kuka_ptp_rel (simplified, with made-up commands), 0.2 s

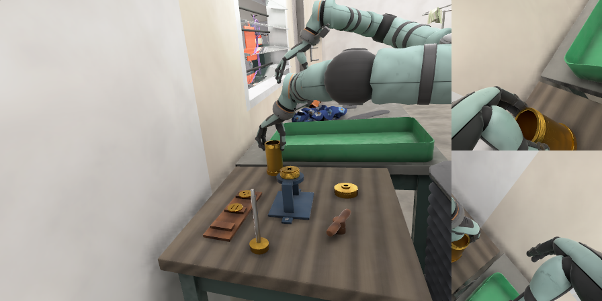R joints 109 91 -68 114 112 -91 78, 541 -278 293, 0 0 -100, 100 0 0, 81, tips 13 -10 103, 18 89 104, 3 90 105. L joints 110 15 -85 66 85 -71 84, 607 -144 110, 0 0 -100, -94 34 0, 43, tips 13 -9 105, 17 -65 105, 3 -65 106. Torso joints 150. Camera 459 694 391, 32 -89 -31, -95 -29 -14

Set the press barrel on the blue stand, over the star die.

R: PTP_REL {A1 -0.12, A2 -0.06, A3 -0.05, A4 -0.01, A5 -0.13, A6 0.11, A7 -0.01}
L: PTP_REL {A1 4.05, A2 2.08, A3 1.16, A4 1.16, A5 5.00, A6 -3.14, A7 -0.11}
L: GRIP(28.0)
